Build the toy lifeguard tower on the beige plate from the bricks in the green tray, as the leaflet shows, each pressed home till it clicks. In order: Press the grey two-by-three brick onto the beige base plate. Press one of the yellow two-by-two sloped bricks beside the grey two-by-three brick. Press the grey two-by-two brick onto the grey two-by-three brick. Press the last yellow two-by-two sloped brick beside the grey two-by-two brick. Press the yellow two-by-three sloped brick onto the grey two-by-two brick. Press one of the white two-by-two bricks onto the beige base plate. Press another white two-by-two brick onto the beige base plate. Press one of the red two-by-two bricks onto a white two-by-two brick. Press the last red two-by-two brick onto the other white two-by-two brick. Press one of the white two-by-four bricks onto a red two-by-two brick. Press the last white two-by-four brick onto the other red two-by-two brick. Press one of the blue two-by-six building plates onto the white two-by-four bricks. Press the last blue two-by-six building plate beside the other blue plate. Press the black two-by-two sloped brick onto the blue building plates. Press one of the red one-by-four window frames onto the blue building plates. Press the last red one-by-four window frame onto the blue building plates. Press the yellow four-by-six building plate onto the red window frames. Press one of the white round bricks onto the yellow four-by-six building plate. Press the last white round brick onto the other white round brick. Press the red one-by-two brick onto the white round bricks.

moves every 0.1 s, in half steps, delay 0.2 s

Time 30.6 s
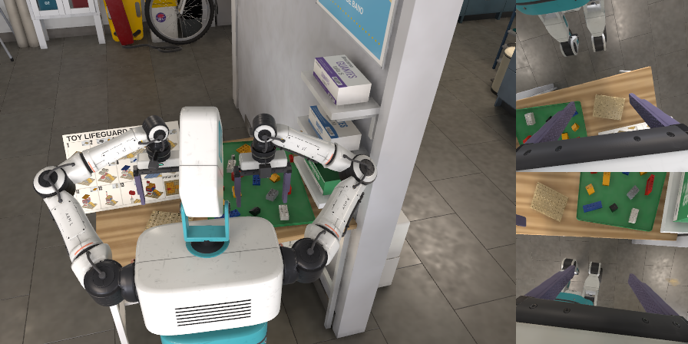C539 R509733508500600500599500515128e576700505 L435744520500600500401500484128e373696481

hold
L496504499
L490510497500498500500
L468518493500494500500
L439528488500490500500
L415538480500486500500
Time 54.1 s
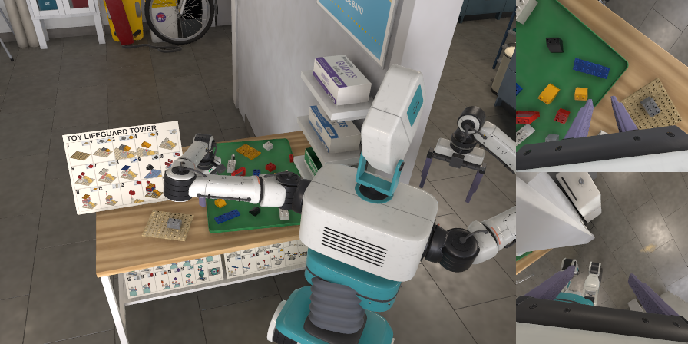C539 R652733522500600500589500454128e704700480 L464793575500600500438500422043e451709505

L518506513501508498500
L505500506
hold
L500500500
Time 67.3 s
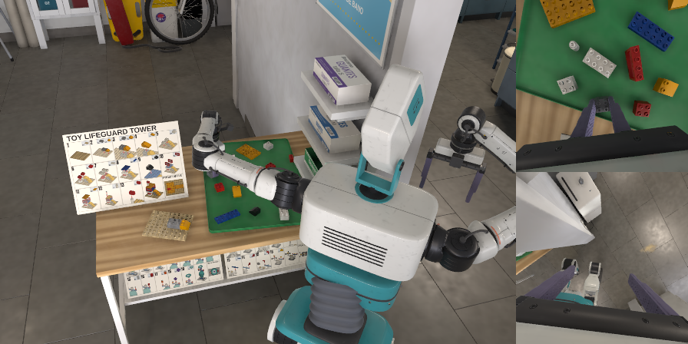C539 R652733522500600500589500454128e704700480 L461803625500600500561500421030e464723551

L503444485500496500500
L508452459500490500500
L511470431500482500500
L510486408498476499500e460470413
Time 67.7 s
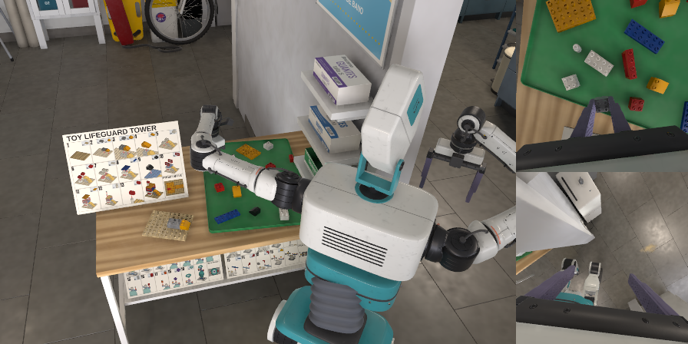C539 R652733522500600500589500454128e704700480 L461793623500600500563501422030e460719546

L506498390497472498500e463468401
L498502382498470496500e469468393
L486502381500468497500e479466390
L471502384498468499500e489468390
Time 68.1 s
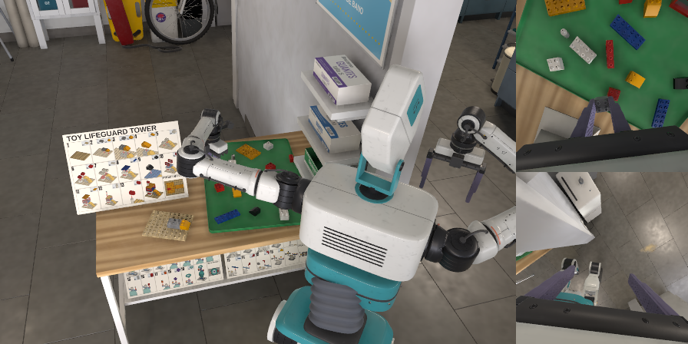C539 R652733522500600500589500454128e704700480 L463790602499600501577501436030e452712524

L459500388497470498500e497476396
L445500395497470498500e505480399
L432502403498470499500e511482411
L422506410500470500500e514488423
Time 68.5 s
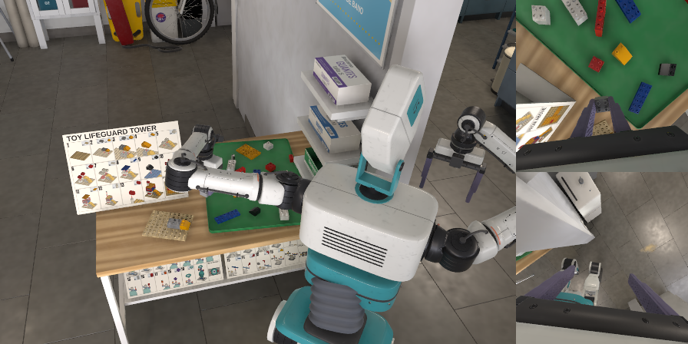C539 R652733522500600500589500454128e704700480 L455790577500600500590500455030e451706501

L416508421500470500500e513494438
L420518436499472502500e510502460
L431524452499478502500e505508476
L454518468499486502500
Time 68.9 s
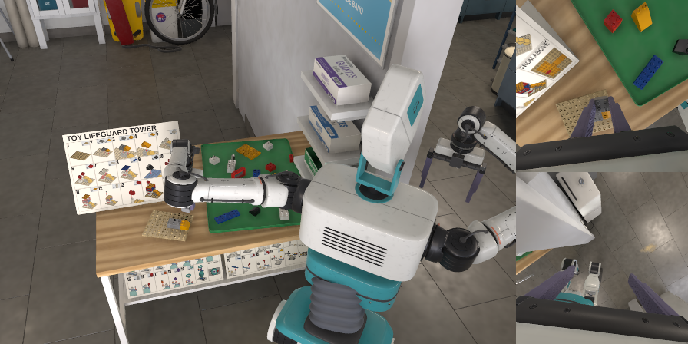C539 R652733522500600500589500454128e704700480 L438792558500600501597500477030e454705486

L475508484
L491502496500498500500
hold
hold
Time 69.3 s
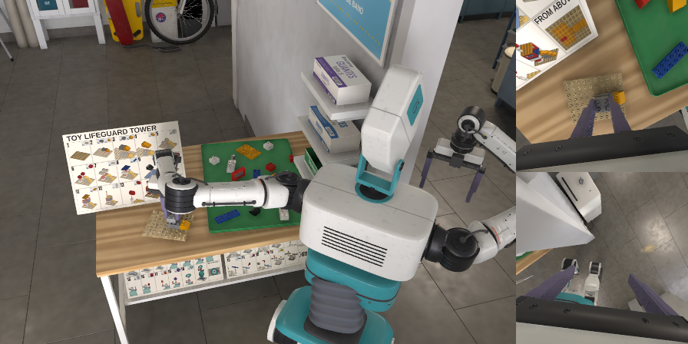C539 R652733522500600500589500454128e704700480 L429795552500600500599500486030e454706485

hold
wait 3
L500504500
L502506501
L500508503
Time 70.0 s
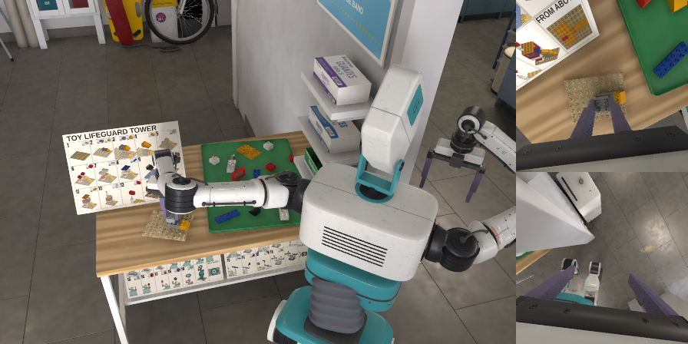C539 R652733522500600500589500454128e704700480 L429796552500600500599500486030e454706485

L500508500
L501504498
hold
L500502497
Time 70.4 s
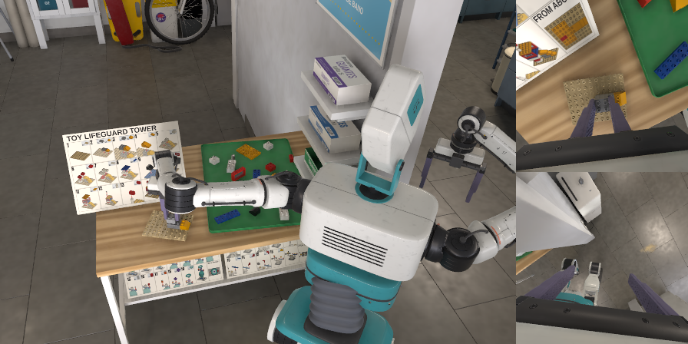C539 R652733522500600500589500454128e704700480 L430797553500600500599500486030e454706485

hold
L498504499
L497504500
L499504502
L502506501
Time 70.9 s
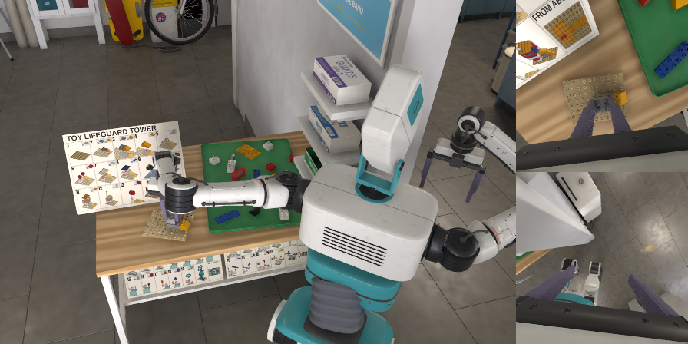C539 R652733522500600500589500454128e704700480 L430797552500600500599500486030e454707485

L502516501
L500526500
L500524500500500500500
hold
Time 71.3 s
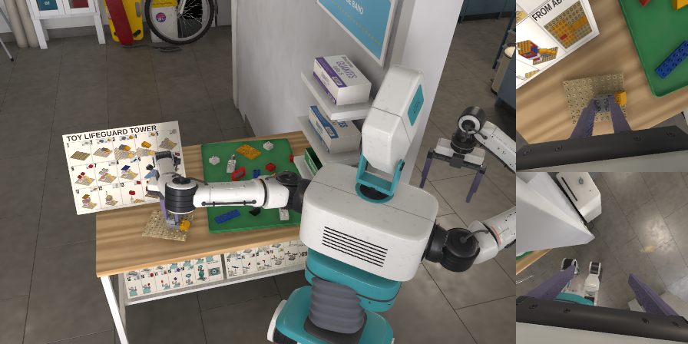C539 R652733522500600500589500454128e704700480 L429798552500600500599500486030e454707486

L500514500
L500504500
L502502501
hold
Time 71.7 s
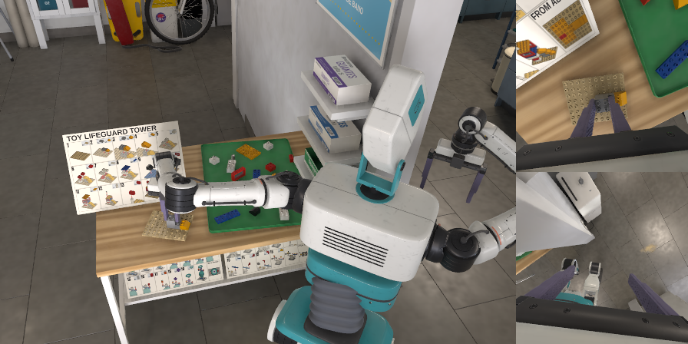C539 R652733522500600500589500454128e704700480 L429798552500600500599500486030e454706485

hold
hold
L500502500500500500515
L500502500500500500509
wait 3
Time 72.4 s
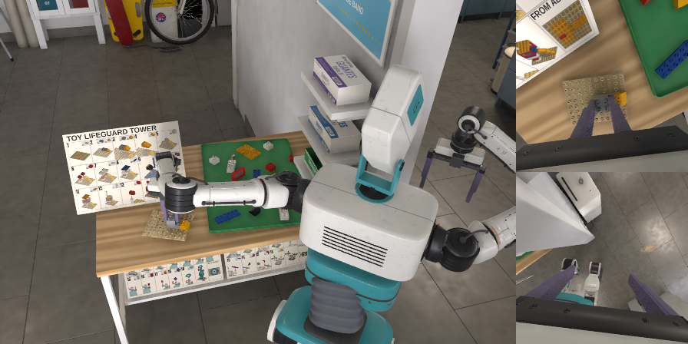C539 R652733522500600500589500454128e704700480 L430798552500600500599500486030e454706485

hold
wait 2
L500490500
L500476500
L503454502e504492491
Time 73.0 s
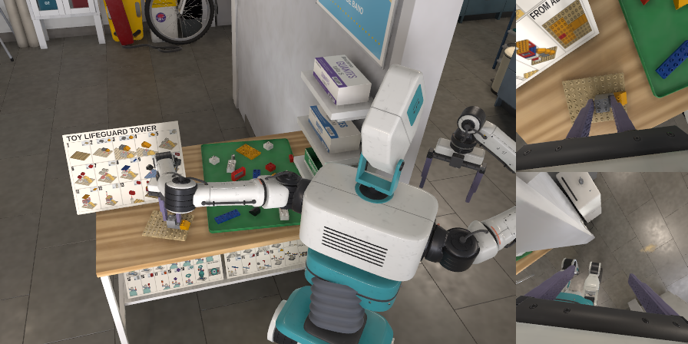C539 R652733522500600500589500454128e704700480 L430798552500600500599500486039e454706485

L510442507500502500500
L527452520503508500500
L551472535504512498503
L575488553507516498500
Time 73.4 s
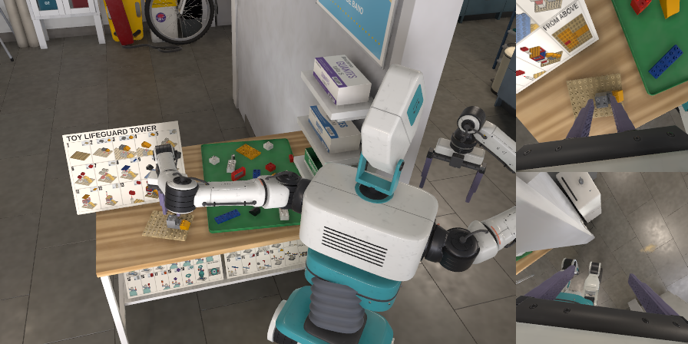C539 R652733522500600500589500454128e704700480 L431788554500600501599500485039e455703484

L591498565507520498500e490506530
L601500569507524498500e487512538
L602500570510524497500e488512543
L601500572511522496500e488514553
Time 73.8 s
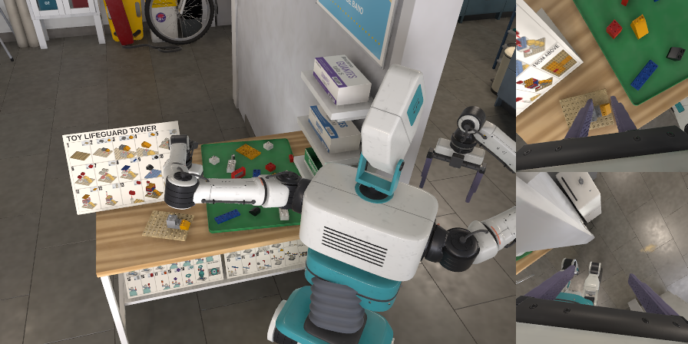C539 R652733522500600500589500454128e704700480 L449785566501600505596500472042e453704490

L601500572509522494500e488516563
L601500572509524494500e491518570
L601502572509524494500
L602500570509522494500
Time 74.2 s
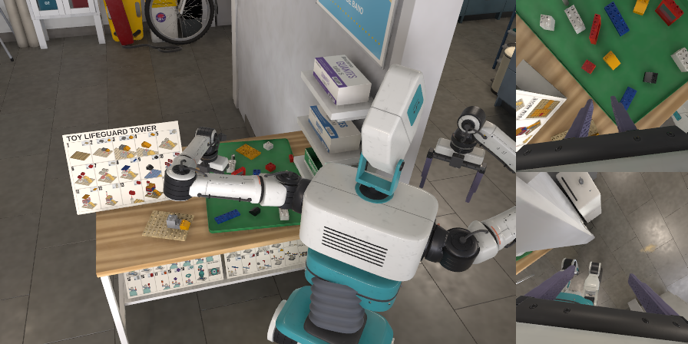C539 R652733522500600500589500454128e704700480 L471785582505599511589500455042e451707504

L601500569509522494500
L599500571508522493500
L601500572508522493500
L601504572508522493500
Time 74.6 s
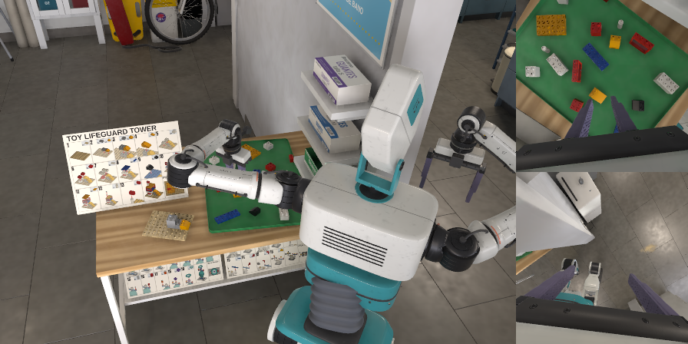C539 R652733522500600500589500454128e704700480 L494785597512598516580500440042e452711523

L598508570508522493500
L590518564508522493500
L575526553506518495500
L550520534505510496500
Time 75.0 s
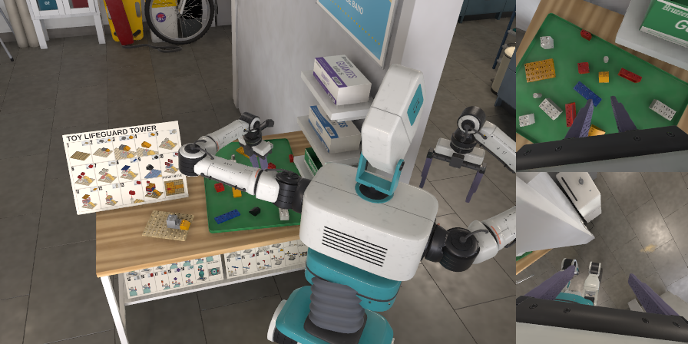C539 R652733522500600500589500454128e704700480 L516787613520597517569499427042e459718543

L524508518504504498500
L508502506503502500500
hold
L500500500
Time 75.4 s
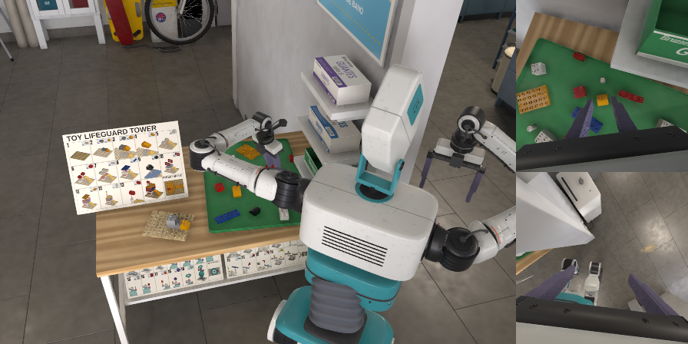C539 R652733522500600500589500454128e704700480 L525790619523596519563500423042e462721549

hold
hold
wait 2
L500516500
L502534501
